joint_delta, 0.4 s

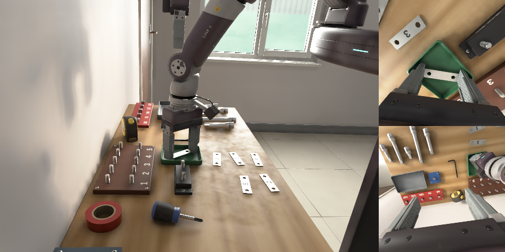R joints 3 34 12 87 0 46 -3, 510 -212 278, 0 0 -100, 0 100 0, 94. L joints -27 75 15 57 0 33 -27, 495 -30 19, -1 1 -100, 81 59 0, 69. Torso joints 826. Camera 531 609 348, -8 -93 -37, -100 6 6

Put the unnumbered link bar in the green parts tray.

L499503500498500498501490
